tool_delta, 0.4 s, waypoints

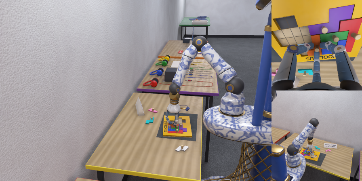R 234 869 1609, -1 100 0, -71 -1 -71, 21, tips 0 -18 146, 16 9 146, -16 9 146. Base. Camera 899, -1 36 93, 100 3 0

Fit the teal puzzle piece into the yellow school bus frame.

R497501482500500500503t500498500i501501500m499501500 B500500500
